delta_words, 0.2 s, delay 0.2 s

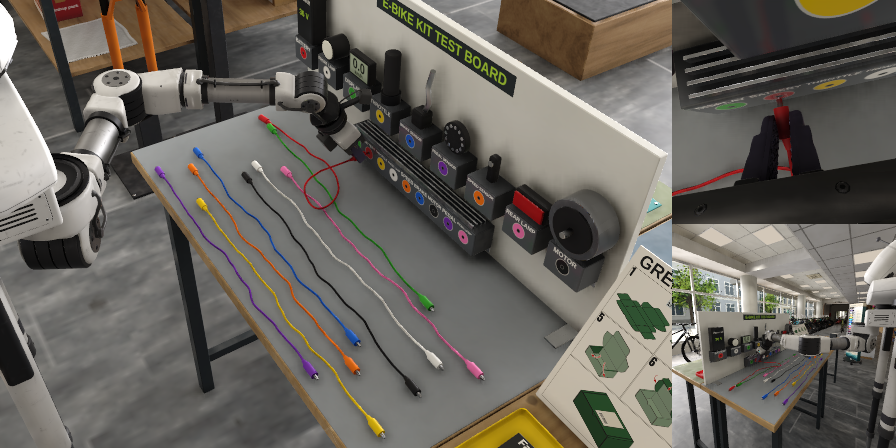R 47 977 1322, 43 86 27, 54 0 -84, 12. Base. Camera 1036, 0 67 75, 100 0 0

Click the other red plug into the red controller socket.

R right 13 down 1 away 9 tipaway 1 tipright 1 close 12 B500500500
